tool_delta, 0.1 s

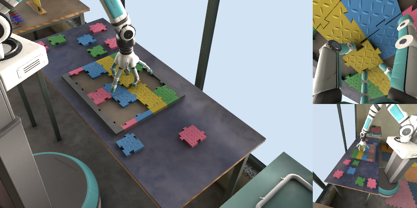R -100 905 1089, 1 100 0, -64 1 77, 83, tips 0 -50 146, 106 -35 135, 29 40 146, -29 40 146, -105 -34 135. Base. Camera 938, 2 70 71, 100 -3 0

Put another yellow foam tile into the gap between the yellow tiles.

R500501500500500500504t500498500i500500499m502502500r499502500l500500500
